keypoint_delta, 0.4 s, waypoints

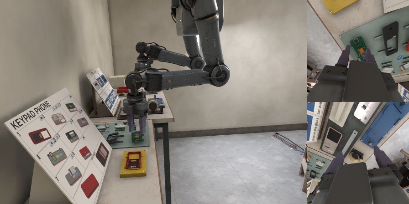R -71 238 1512, 0 100 0, 68 0 73, 94. L -87 355 977, 0 100 1, -86 -1 51, 46. Base. Camera 1213, -1 24 97, 100 5 0

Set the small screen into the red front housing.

R500500500 L504505598488499488506501542
